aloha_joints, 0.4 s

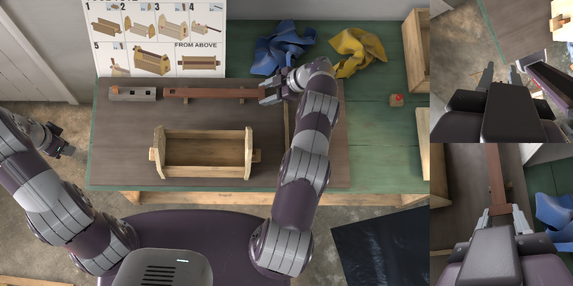R joints 17 83 11 45 -136 -62 45, 559 -195 853, 1 63 -77, 100 -1 0, 47. L joints 40 20 28 112 28 24 -99, 335 365 1007, 12 -15 -98, -54 -84 6, 34. Torso joints 814. Base. Camera -7 -58 2192, 29 1 -96, 1 -100 -1
[0.705, 0.344, 0.485, 1.950, 0.496, 0.411, -1.729, 0.36, 0.290, 1.453, 0.191, 0.785, -2.376, -1.080, 0.785, 0.50, 0.814, 0.000, 0.000, 0.000]

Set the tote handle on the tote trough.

[0.683, 0.334, 0.543, 1.905, 0.723, 0.269, -1.667, 0.36, 0.418, 1.297, 0.220, 0.901, -2.444, -1.148, 0.724, 0.40, 0.814, 0.000, 0.000, 0.000]
